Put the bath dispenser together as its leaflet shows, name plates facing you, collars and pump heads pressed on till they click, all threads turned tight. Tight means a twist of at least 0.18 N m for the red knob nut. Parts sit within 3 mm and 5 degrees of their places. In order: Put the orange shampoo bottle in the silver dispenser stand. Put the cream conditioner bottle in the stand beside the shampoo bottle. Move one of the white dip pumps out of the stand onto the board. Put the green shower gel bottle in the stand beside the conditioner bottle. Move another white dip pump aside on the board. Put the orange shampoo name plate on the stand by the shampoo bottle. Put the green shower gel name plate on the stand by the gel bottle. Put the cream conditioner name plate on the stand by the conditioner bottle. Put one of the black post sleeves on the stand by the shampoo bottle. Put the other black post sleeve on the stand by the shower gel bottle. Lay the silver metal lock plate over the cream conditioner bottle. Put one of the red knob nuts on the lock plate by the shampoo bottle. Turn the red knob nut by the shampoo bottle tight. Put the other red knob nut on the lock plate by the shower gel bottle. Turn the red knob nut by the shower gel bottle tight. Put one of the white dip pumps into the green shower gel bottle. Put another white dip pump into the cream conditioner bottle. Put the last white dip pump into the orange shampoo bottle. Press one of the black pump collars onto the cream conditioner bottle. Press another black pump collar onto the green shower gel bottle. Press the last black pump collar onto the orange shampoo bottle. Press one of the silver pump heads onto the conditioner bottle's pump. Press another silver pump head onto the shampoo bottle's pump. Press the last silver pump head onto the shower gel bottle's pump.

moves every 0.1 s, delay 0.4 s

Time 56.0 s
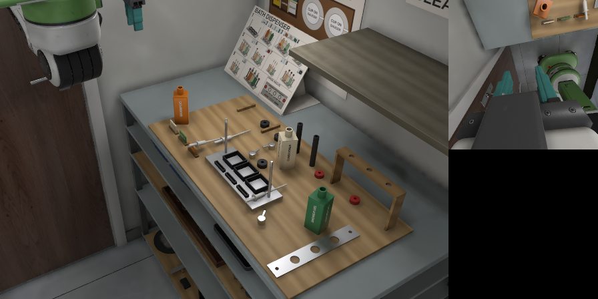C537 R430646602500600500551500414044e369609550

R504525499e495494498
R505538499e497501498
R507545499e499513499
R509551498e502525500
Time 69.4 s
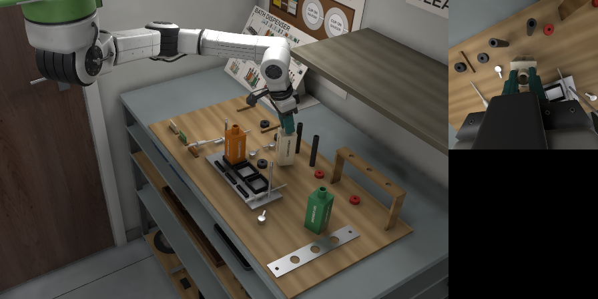C537 R550697533525597508531500405022e458635553

R458494480500486501500e483501505
R463498482500488501500e486504503
R473504487500491501500e489507501
R484508491499495500500e493508499
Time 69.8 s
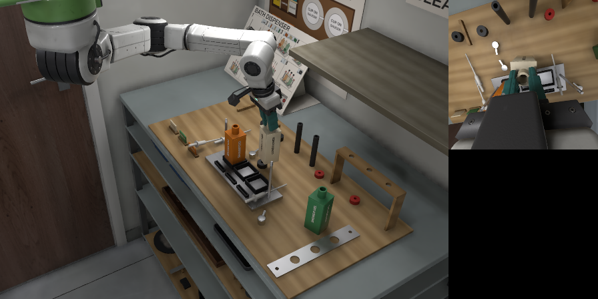C537 R534690525523596513549500413022e449633557

R493507495499498500500
hold
hold
hold
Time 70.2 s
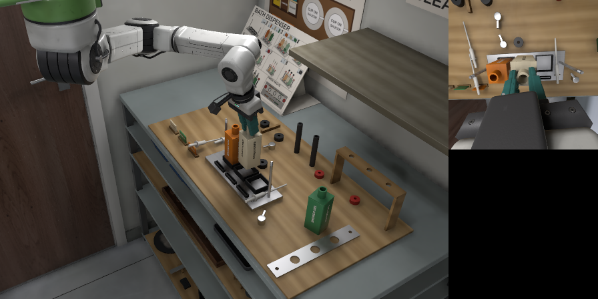C537 R521690519520597516562500421022e443634558

R498503496506499499500
R497506492510498498500
R497507492508498498500
R499505497
R499503498
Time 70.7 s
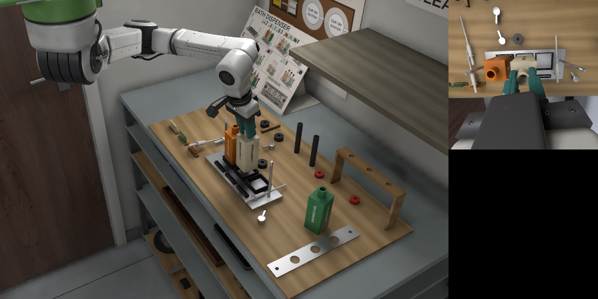C537 R520691518520597516562500422022e442636558

R499502497
R500505499498500500500
R501508504496500501500
R501510507493500502500
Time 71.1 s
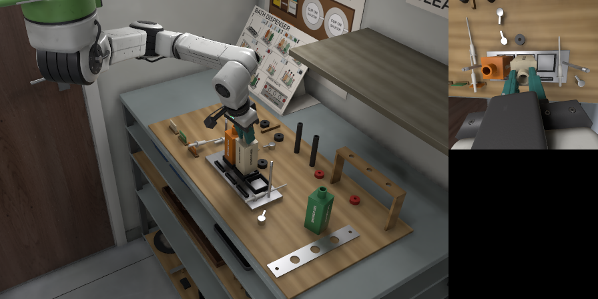C537 R519694516522594526564506424022e445636557

R501510507493500502500
R501506505495500501500
hold
hold
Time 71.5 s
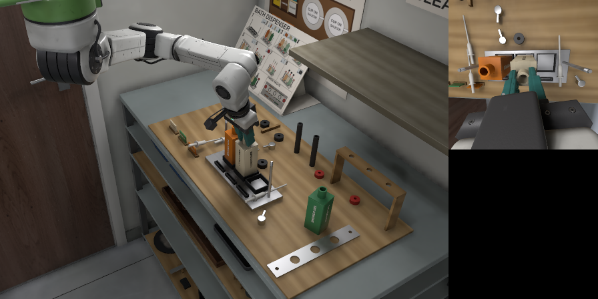C537 R519696516521595524564505424022e444638557

hold
R500500499500500500514
hold
hold
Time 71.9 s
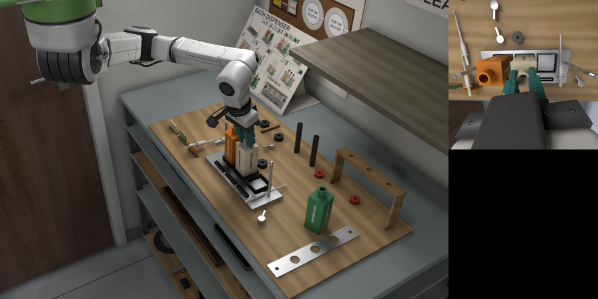C537 R519699518520597517564500423022e441640557

hold
hold
hold
hold
hold
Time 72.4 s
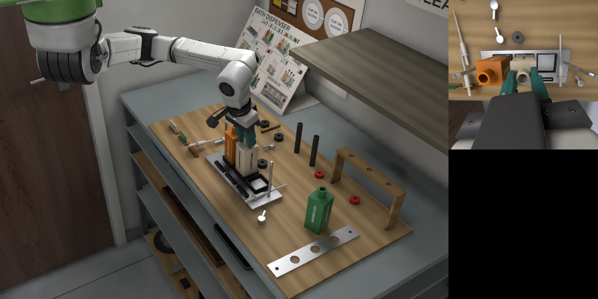C537 R519699518520597517564500423032e441640557

R500495500
R500490500
R500486500e503489503
R499483499500500500478
R500482491500501501500
R501485481498501502500
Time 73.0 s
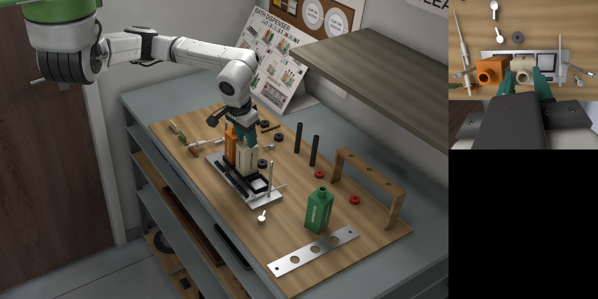C537 R519698518520597517564500423036e441640557

R502496468497501504500
R502508458495502506500
R502518453495503507500e532515482
R502524455495503507500e529516481
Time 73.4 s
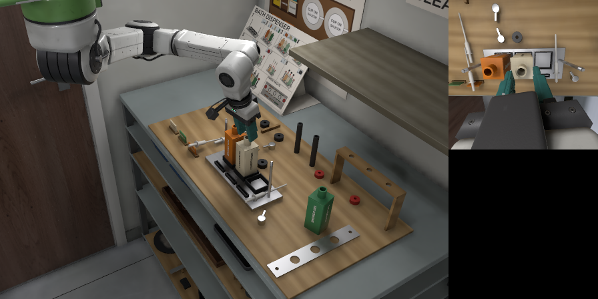C537 R519691515519597516564500423036e443636558

R501530461494502507500e522520481
R500535468494502507500e515523482
R500536478495502506500e508522485
R500534487496502504500e502518488
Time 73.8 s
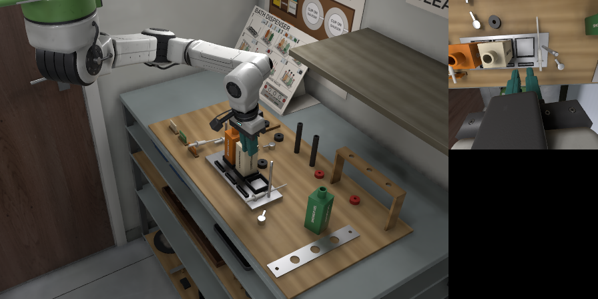C537 R520695498511599509561501421014e454640553

R500528495498501502500
R499520498499501501500
R500510499
R500503500
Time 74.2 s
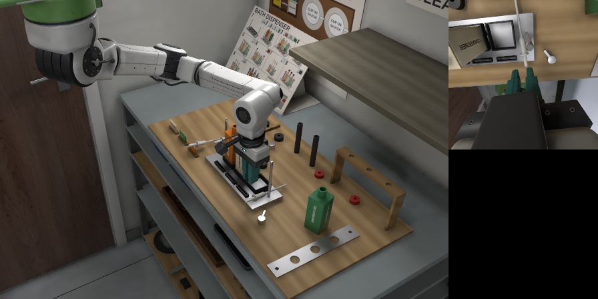C537 R520710486502600502559501419014e462648545

hold
hold
hold
R500506500
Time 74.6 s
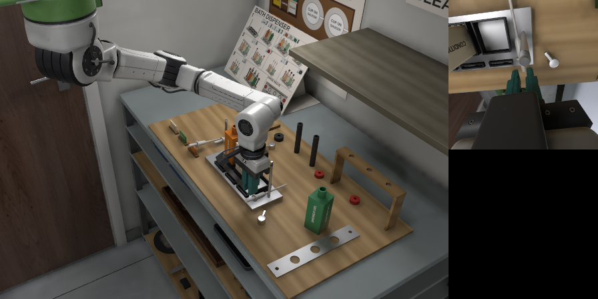C537 R520717485500600500558500418014e461653543

R499514501
R499520501
R500521500
R500518500
R500513500
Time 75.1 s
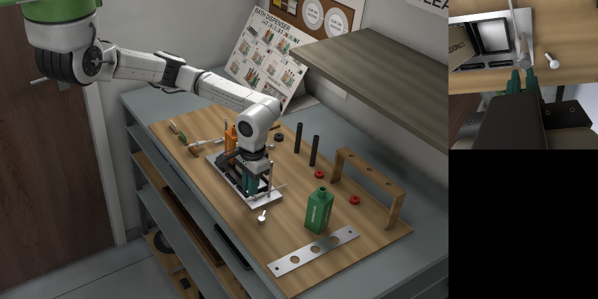C537 R520719485500600500558500418014e461653542

R500507500
hold
hold
R500499500500500500486
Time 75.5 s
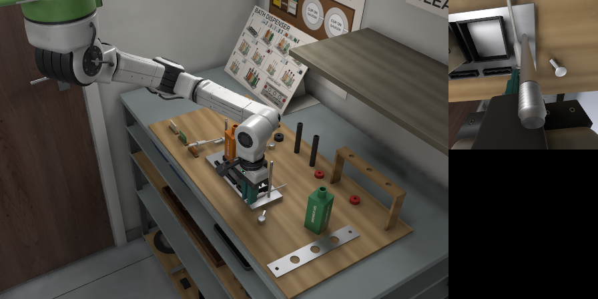C537 R520727486500600500558500418014e459657541

hold
hold
hold
hold
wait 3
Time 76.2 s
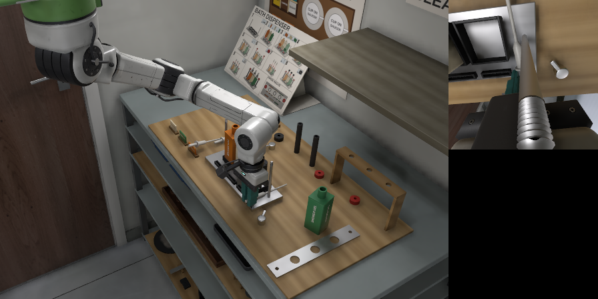C537 R520728486500600500558500418014e459658540

R500494500
R500486500e503492505
R500475500e505487507
R500465500500499500500e505485507
R500454500500497500500e506482508
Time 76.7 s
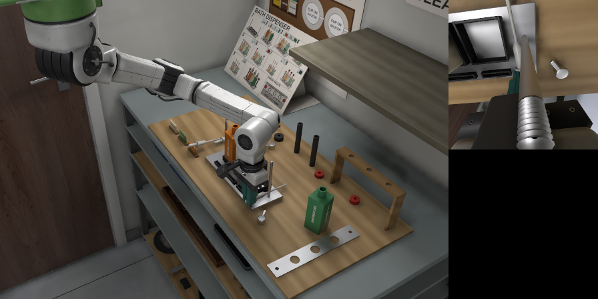C537 R520728486500600500558500418008e459658540

R500447499500495500500e508479508
R500443499500494500500e510476507
R502442499501494500500e513475505
R508445494501494500500e522466502
